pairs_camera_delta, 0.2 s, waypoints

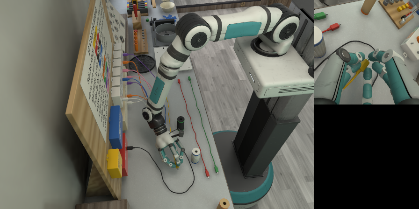R 87 262 1040, 44 90 2, -90 44 6, 23, tips 0 -19 147, 18 -6 147, 11 15 147, -10 18 148, -17 -8 148. Base. Camera 1059, -5 -65 -76

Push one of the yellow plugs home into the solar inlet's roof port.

position x=-5 y=-1 z=-30 rotation rx=-1.1 ry=-1.4 rz=+1.2 grip=-3 thumb thumb_x=+0 thumb_y=+0 thumb_z=+0 index index_x=+0 index_y=+0 index_z=+0 middle middle_x=+0 middle_y=+0 middle_z=+0 ring ring_x=-2 ring_y=-7 ring_z=-2 little little_x=+4 little_y=+6 little_z=-3 | base forward=+0 left=+0 turn_left=+0.0
